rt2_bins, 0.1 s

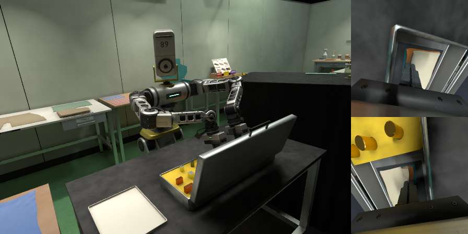R 523 -57 44, 34 -1 -94, -94 3 -34, 2. L 529 109 45, 34 -1 -94, 94 -3 34, 2. Base. Camera 1114 -765 557, -76 58 -31, 62 78 -6

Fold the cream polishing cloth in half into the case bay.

0 128 128 128 128 128 128 255 128 128 128 128 128 128 255 128 128 128
